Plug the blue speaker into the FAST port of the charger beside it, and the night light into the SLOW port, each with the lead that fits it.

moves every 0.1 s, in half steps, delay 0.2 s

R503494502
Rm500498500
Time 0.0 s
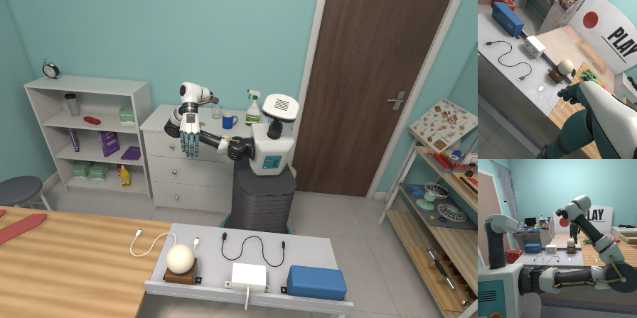C533 R461636479500600500513500401096t515488623i521606624m504606625r487607622l472604602e428647548

Ri498500500m500481499r500489501l500498501
Ri496500500m500456485r500458494l502476507
Ri495500500m502445462r502437467l506446496
Rm502459456r503449447l507439468
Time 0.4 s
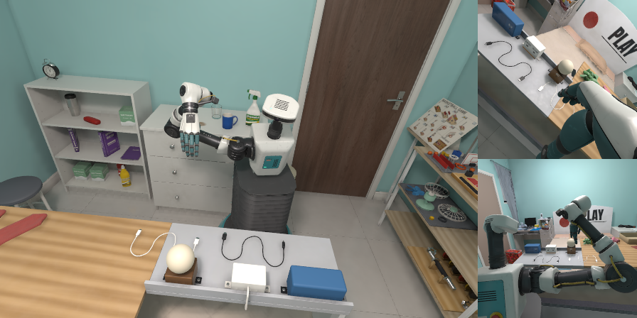C533 R461636479500600500513500401096t515488623i520606624m504594625r487599622l472602603e428647548

Ri498500500m502482469r502477457l505461455
Rl501489465
Rm500499494l500500486
Rt500501500i500499500m500500495r500501495l500501493
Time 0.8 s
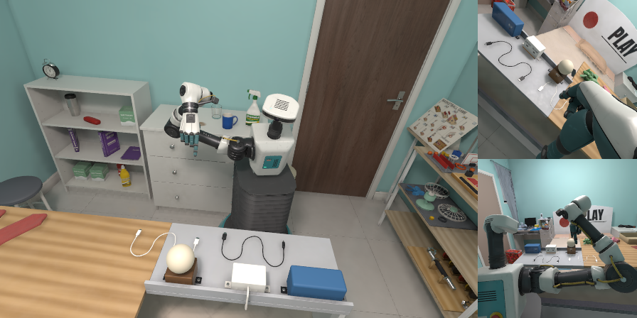C533 R461636479500600500513500401071t515488623i516604624m506544581r490539574l479538577e428647548

R503500502t500512501i500489501
R503504502t500514501i500488501e475558401
R505504499t500513499i500485495e482552398
Rt500511493i500486488e493524442
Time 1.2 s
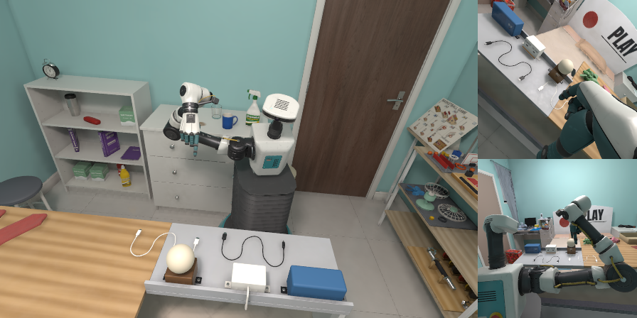C533 R461637480500600500512500401061t515495624i516598625m506543574r490540567l478539560e427649545

Rt500513485i500487483
Rt501511485i501490488
Rt501511489i501490494
Rt501509495i501494499
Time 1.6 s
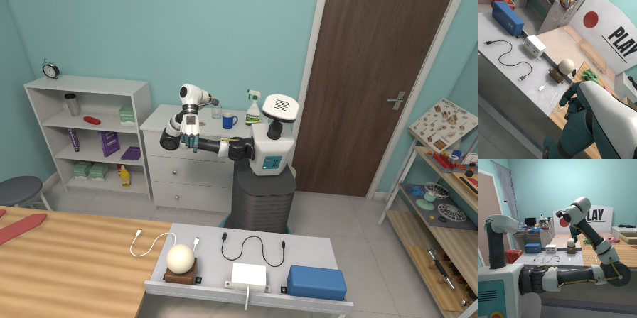C533 R461638479500600500513500401033t516513614i516579610m506543574r490540566l478539559e424656532

Rt501514496i501494498m500500499r500500499l501501499
Rt500503499i500496500m500500501r501500500l501500500
Rm500500501r501500500
Rt500497501i500499501r500500501l500500501
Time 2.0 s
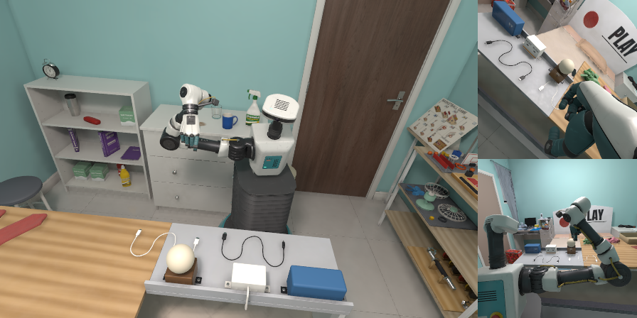C533 R461638479500600500513500401016t517526606i517570607m506543574r490540566l479539559e424656532

R503490502t500502499i501495498m500500499r499500500
R502484504t501513496i502486494m500500497r499500497l500501498e500490504
R503474507t500504499i500496499m500500499r500500499l500500499e499478506
R503456514497500501500t500498501i499505502m500500501l500500501e498466511
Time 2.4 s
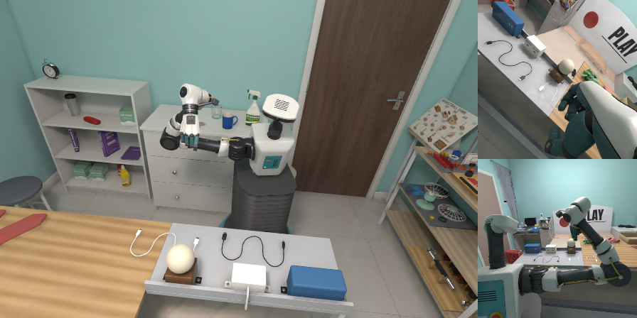C533 R461637479500600500513500401014t517525606i518566606m506543574r490540566l479539560e424656532

R504438521493500500500t500494503r500500502l500500501e498458515
R503422530491500499500r500500501e498446534
R502412536489500498500e521390643
R501416533491500499500t500499500e525392645
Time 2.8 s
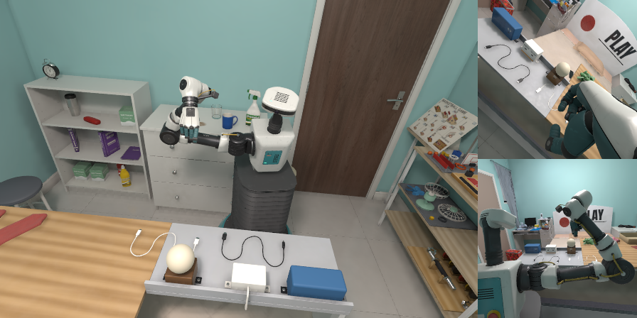C533 R461629482500600497513497401014t517527606i517567607m506543574r490540566l478539559e424650535

R502422532491502499500e517422585
R503430523491500499500e498456522
R500436519494500499500e493464508
R501436522494500499500e492462509
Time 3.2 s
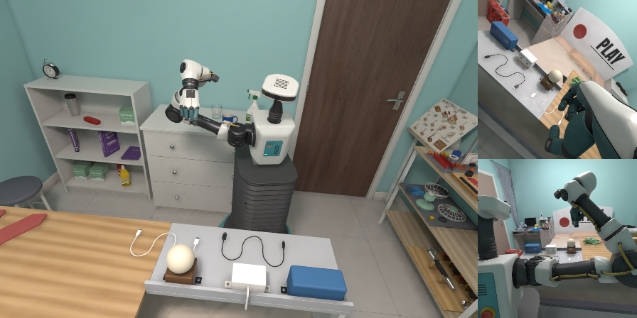C533 R460613489501600491512491401015t517526606i517568607m506543574r490540566l478539559e428630559

R502434527493500500500e494462510
R502434527493500500500e493464508
R502434524494500499500e494462510
R502438520494500499500e491468499
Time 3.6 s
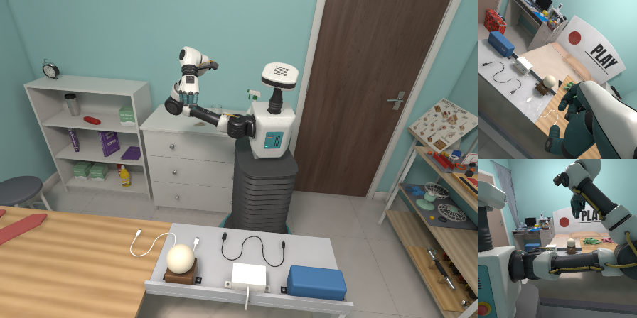C533 R459601494501599486512486402015t517525606i517568607m506543574r490540566l478539559e428622563

R502440520494500499500e491468499
R502440520496500500500e494464506
R503440518496500500500e495462504
R501442517496500500500e491468492
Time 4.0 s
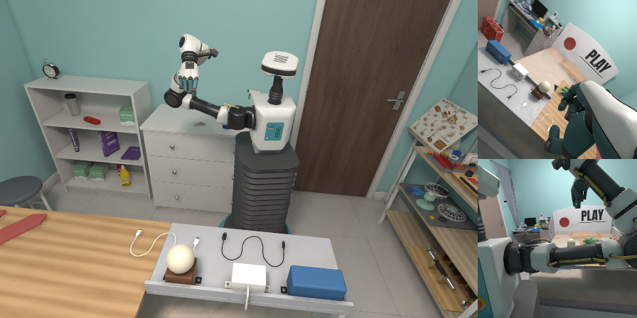C533 R459589498502598481512481403015t517525606i517568607m506543574r490540566l478539559e427613566

R502442515496500500500e495466501
R503444514496500500500e493468496
R502444515496500500500e494464499
R503444514496500500500e494466499
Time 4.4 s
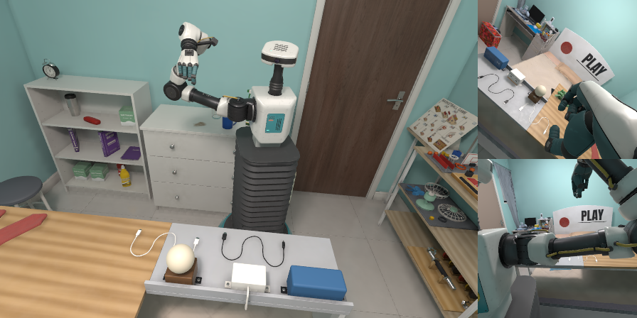C533 R458578502503597478512478403015t517525606i517568607m506543574r490540566l478539559e426605569

R502446513e495464497
R503450511497500501500e485474467
R503458507497500501500e467502352
R504470500e473506365
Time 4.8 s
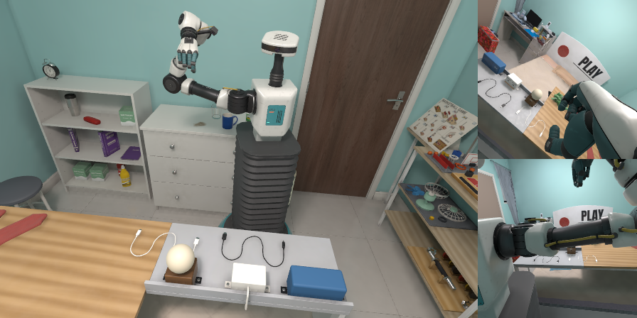C533 R458568505503597475512475404015t517525606i517568607m506543574r490540566l478539559e426596571

R506482494e492498428
Re500500493
hold
hold
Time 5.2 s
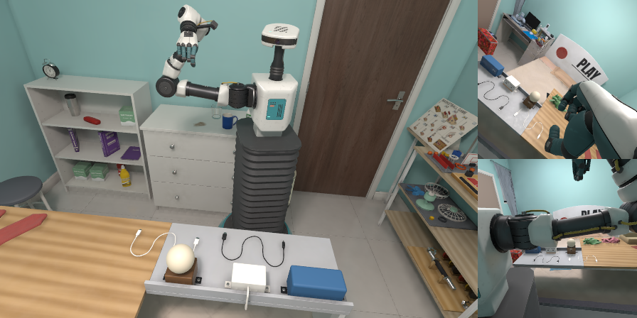C533 R458563505503597474512474404015t517525606i517568607m506543574r490540566l478539559e422595552

hold
hold
R505492496
R506492494
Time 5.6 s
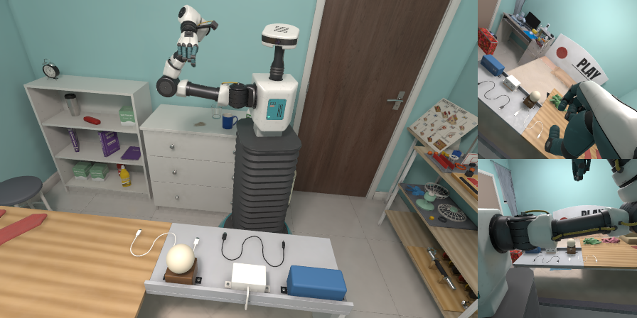C533 R458564506503597474512474404015t517525606i517568607m506543574r490540566l478539559e422596553

R507492488500498500500
R508492479
R510492468501498498500
R511492458501496498500
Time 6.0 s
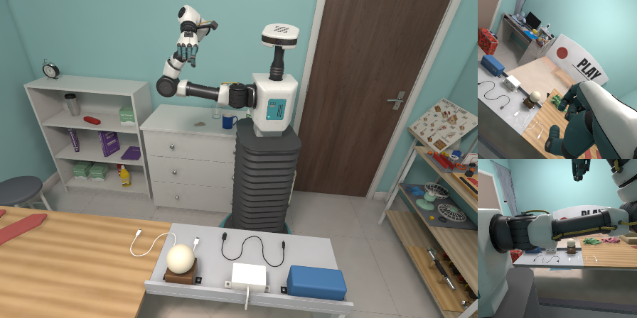C533 R458564505503597474513474404015t517525606i517568607m506543574r490540566l478539559e422595552

R513494447501494498500
R515498437503494499500
R515504428504494498500
R518508420504494498500
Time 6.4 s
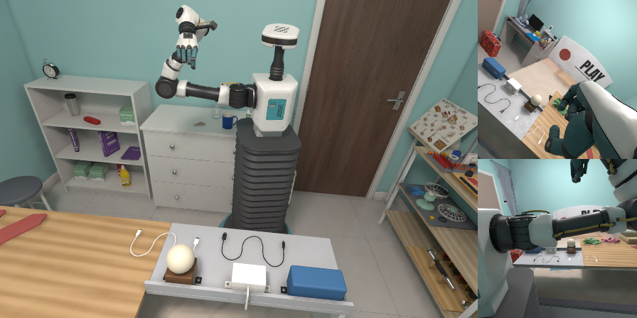C533 R460564496505597476515475404015t517525606i517568607m506543574r490540566l478539559e422595547

R518514415503494495500
R520522407503494495500e505510464
R520532405503496495500e506518455
R523542399503494495500e509528447
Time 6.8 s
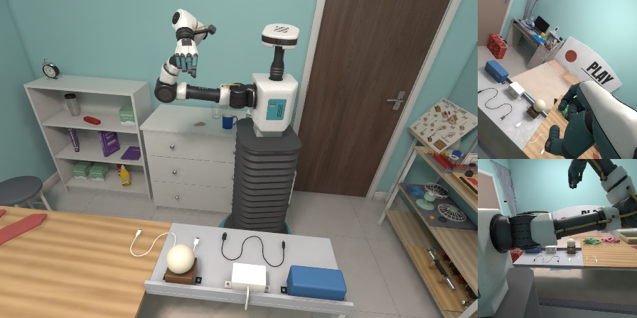C533 R462568479509597479519478404015t517525606i517568607m506543574r490540566l478539559e423596538

R521554398505496496500e510530457
R521564398506496494500e510536460
R520576400506496494500e512544465
R519588406506498494500e513550470
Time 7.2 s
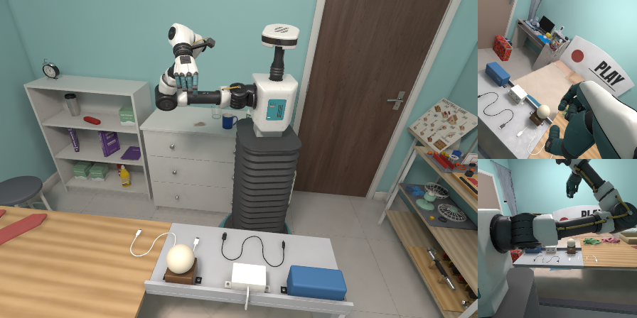C533 R466579459514598483522481404015t517525606i517568607m506543574r490540566l478539559e424601527

R517600413506500494500e512556477
R518610420505500496500
R516616430505502496500
R512620442507502497500
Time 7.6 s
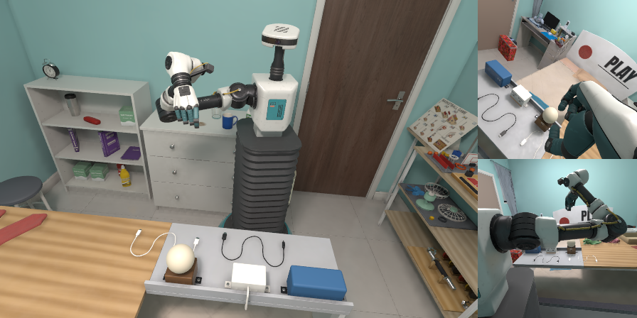C533 R469599441519598489522485404015t517525606i517568607m506543574r490540566l478539559e428612519

R510628452507502497500
R510630464505502499500
R508628475505504499500
R507626485507504500500
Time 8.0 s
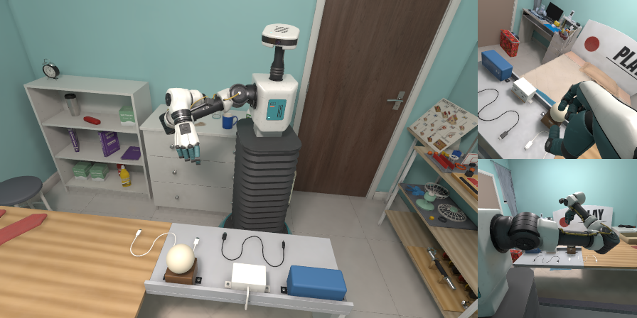C533 R471625429521597493521489403015t517525606i517568607m506543574r490540566l478539559e432626517

R503618495506504501500
R503612502506504501500
R502604508506504501500
R503596514506504501500
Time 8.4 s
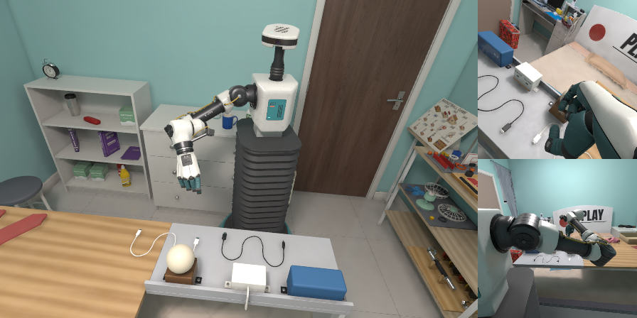C533 R472652426522598498519493402015t517525606i517568607m506543574r490540566l478539559e436640521

R501582517
R500570519503502502500
R501558517503502502500
R502546515503502502500
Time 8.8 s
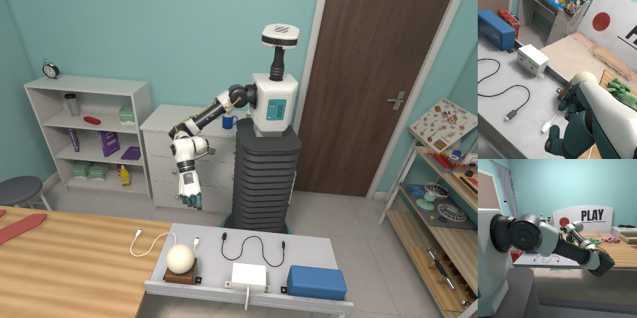C533 R472671429521598501517497401015t517525606i517568607m506543574r490540566l478539559e438648527

R501530510
R500516507502500501500
hold
hold
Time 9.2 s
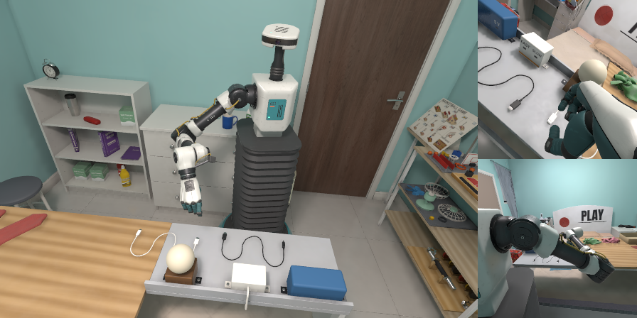C533 R472680432520598503516499401015t517525606i517568607m506543574r490540566l478539559e440652531

hold
hold
hold
R504494500
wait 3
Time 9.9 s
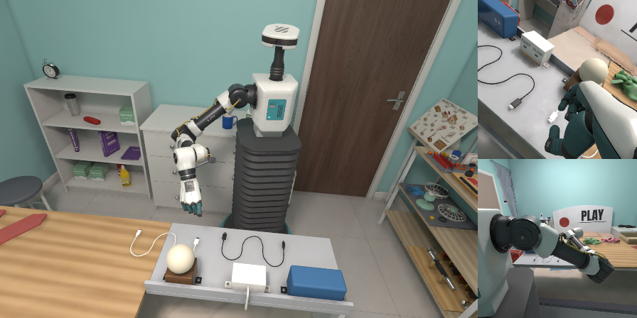C533 R472681432520598503516500401015t517525606i517568607m506543574r490540566l478539559e440653531

B502503499
B507511498
R504496500 B515523496
B523534494
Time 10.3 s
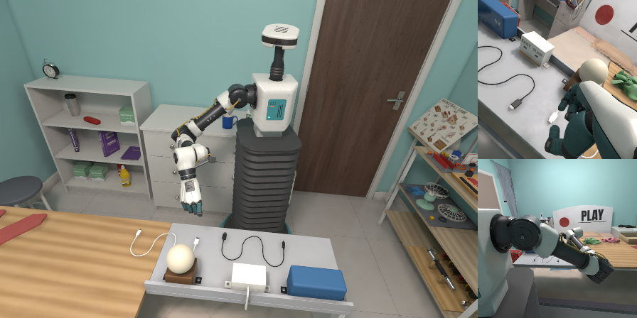C533 R472681432520598503515500401015t517525606i517568607m506543574r490540566l478539559e441653531

B529543492
B532549491
B535552490
B535552490
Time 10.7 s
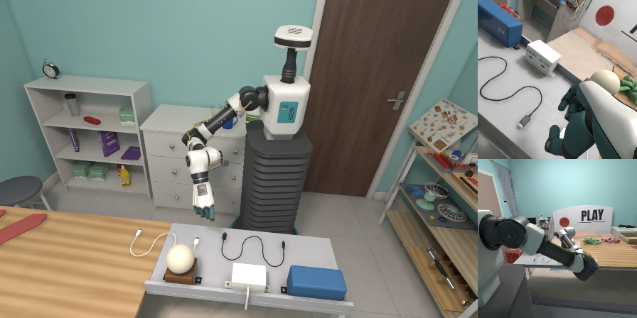C533 R487680425520598503514500401015t517525606i517568607m506543574r490540566l478539559e455654525

B534551490
B530546491
B526539493
B520530495
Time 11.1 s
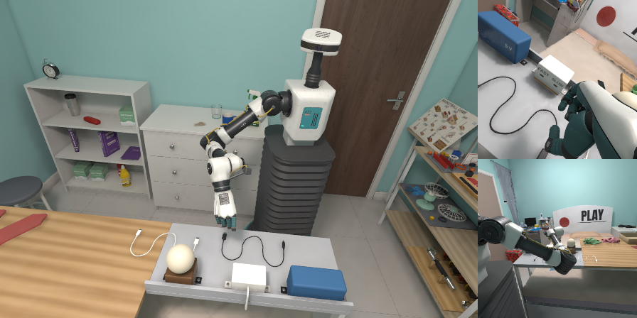C533 R506681415520598502511500401015t517525606i517568607m506543574r490540566l478539559e477653517

B513519496
B505508498
hold
hold
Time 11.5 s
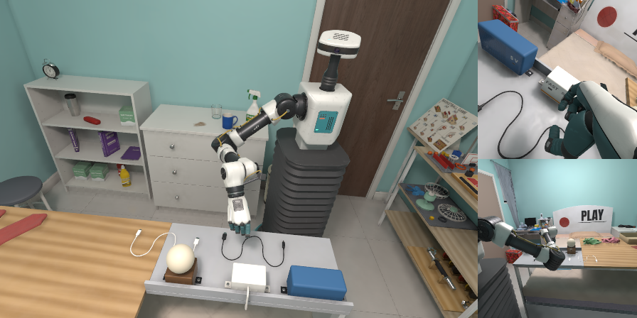C533 R517681409520598502509500400015t517525606i517568607m506543574r490540566l478539559e490652511

hold
hold
hold
hold
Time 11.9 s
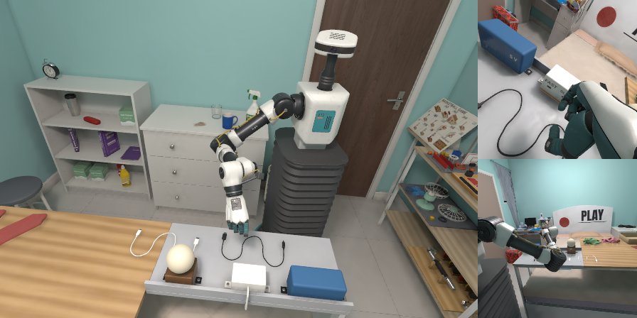C533 R515681410520598502509500400015t517525606i517568607m506543574r490540566l478539559e490652511

hold
hold
R490510508501482498500
R480524514502464497500
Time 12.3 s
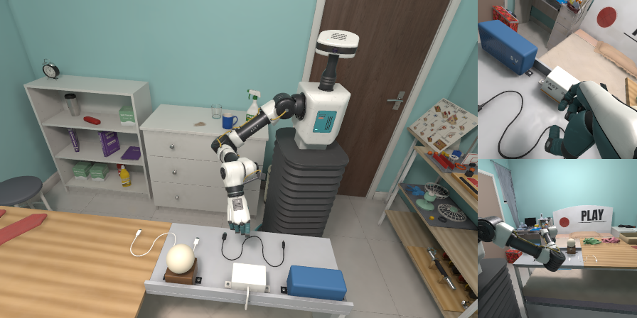C533 R516680410520598502509500400015t517525606i517568607m506543574r490540566l478539559e491653510

R470534519502450497500
R468540523503444495500
R465540523503442495500
R467542524503442495500
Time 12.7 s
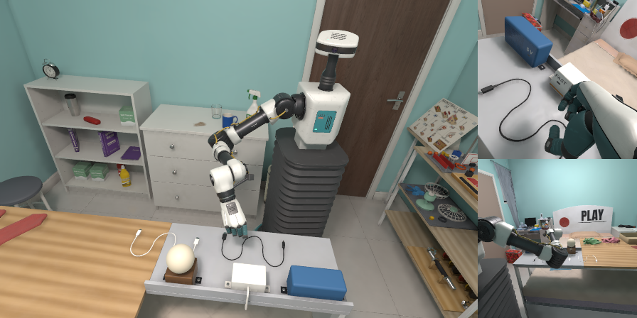C533 R511686413521597509535501406015t517525606i517568607m506543574r490540566l478539559e487647511

R468542523502440497500
R469542524504440498500
R469540524505440496500
R469540524503442495500
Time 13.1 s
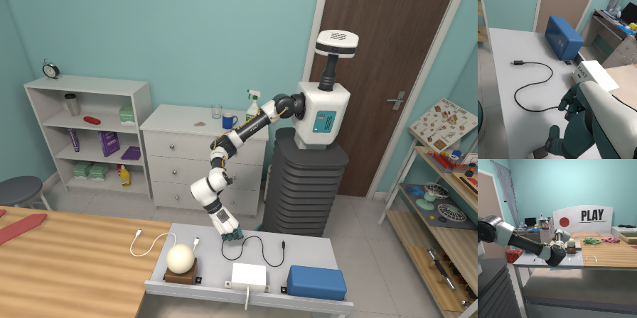C533 R504696418518596519570501429015t517525606i517568607m506543574r490540566l478539559e491650504

R474532520502450497500
R483524518503462499500
R491510511502478501500
hold
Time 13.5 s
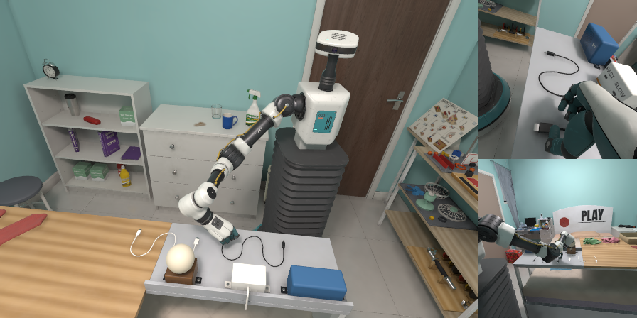C533 R497704422513595528592499460015t517525606i517568607m506543574r490540566l478539559e500653489

hold
hold
hold
R500510507500502500500
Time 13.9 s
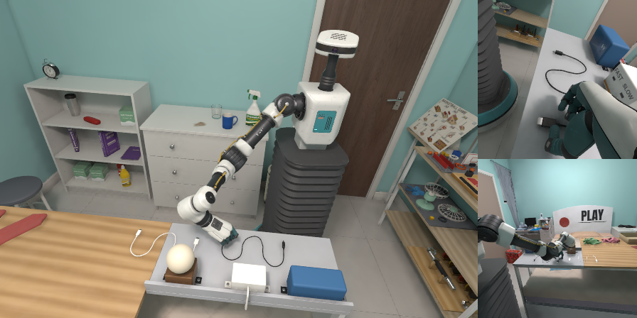C533 R496705423511595529594499466015t517525606i517568607m506543574r490540566l478539559e502653485

R500520512500504500500
R500522512500504500500
R499516509
R501514505
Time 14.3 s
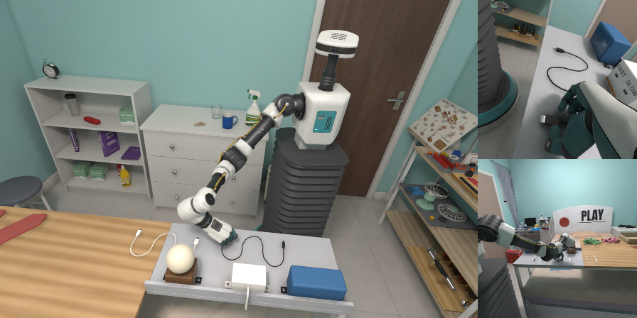C533 R496708424512595529593499464015t517525606i517568607m506543574r490540566l478539559e502653486

R502512504
R502504501
hold
hold
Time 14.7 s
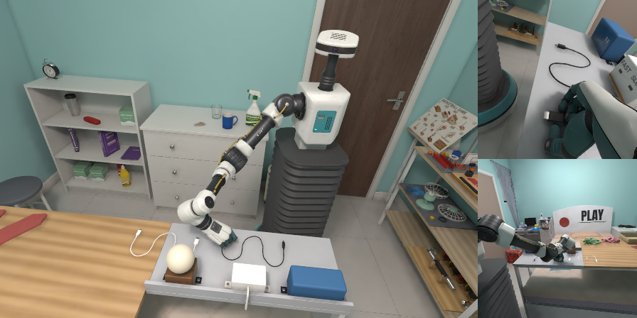C533 R496711425512595529593500464015t518526606i517568607m506543574r490540566l478539559e503654486

Rt499505501i500496501
Rt499510501
Ri500495500
Rt500502500i501495500
Ri501495500
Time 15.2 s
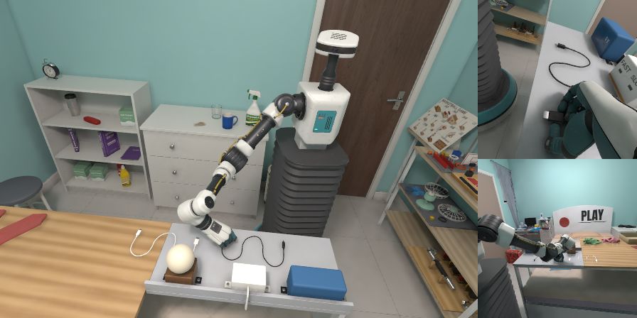C533 R496711425511595529593500464010t518529606i517565608m506543574r490540566l478539559e503654486

Rt500504497i502491496m500500499r500500499l501500499
Rt501516491i503483489m500500497r500500497l501500497
Rt502524484i505478483
R502498504500504500500t502522486i504479485m500500497r500500497
